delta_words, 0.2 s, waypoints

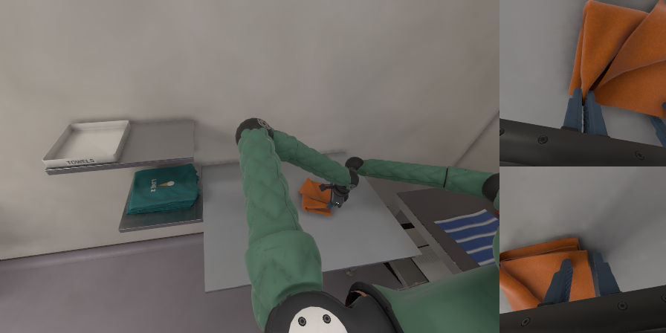R 482 940 867, -19 96 19, 93 24 -29, 30. L 409 900 710, -10 99 11, 29 -7 95, 5. Base. Camera 966, 1 67 74, 100 -2 0

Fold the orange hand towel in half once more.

R left 1 down 4 tipright 1 L right 0 close 5 B500500500
